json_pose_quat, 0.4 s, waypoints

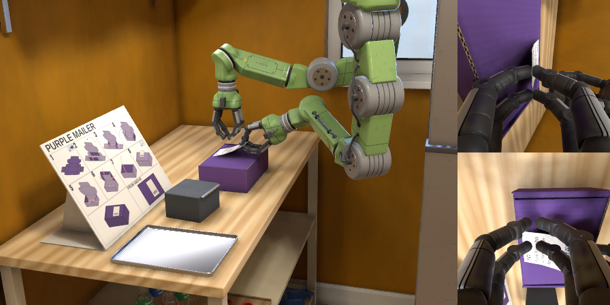R 566 -98 127, 1 0 -100, -100 -3 -1, 4, tips 19 -10 147, 18 10 147, -18 10 146, -18 -10 146. L 487 -44 120, 88 -7 -47, 47 -3 88, 0, tips 19 4 144, 18 -8 143, -18 -8 143, -18 5 144. Base. Camera -104 1612 656, 35 -89 -31, -93 -35 -4
{"right": {"position": [0.566, -0.098, 0.127], "rotation": [0.003, -0.718, 0.696, -0.005], "gripper": 0.004, "thumb": [0.019, -0.010, 0.147], "index": [0.018, 0.010, 0.147], "middle": [-0.018, 0.010, 0.146], "ring": [-0.018, -0.010, 0.146]}, "left": {"position": [0.487, -0.044, 0.120], "rotation": [0.378, 0.627, 0.587, 0.347], "gripper": 0.000, "thumb": [0.019, 0.004, 0.144], "index": [0.018, -0.008, 0.143], "middle": [-0.018, -0.008, 0.143], "ring": [-0.018, 0.005, 0.144]}, "base": [0.000, 0.000, 0.000]}

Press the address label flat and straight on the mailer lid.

{"right": {"position": [0.561, -0.052, 0.112], "rotation": [0.004, -0.718, 0.696, -0.005], "middle": [-0.018, 0.011, 0.146], "ring": [-0.018, -0.011, 0.146]}, "left": {"position": [0.484, -0.043, 0.117], "rotation": [0.378, 0.627, 0.586, 0.346], "thumb": [0.019, -0.002, 0.141], "index": [0.018, 0.000, 0.139], "middle": [-0.018, 0.000, 0.140], "ring": [-0.018, 0.000, 0.142]}}
